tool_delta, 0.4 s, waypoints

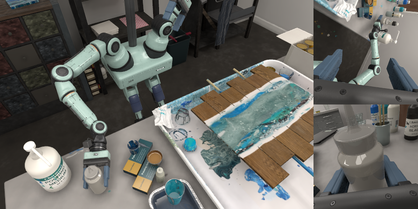R -264 791 343, 8 23 -97, -100 1 -8, 65. L 43 441 894, -46 66 -60, -41 -75 -52, 94. Camera 853, -3 73 69, 100 4 0

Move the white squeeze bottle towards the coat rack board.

R529500493500500500497 L500500500500500499500
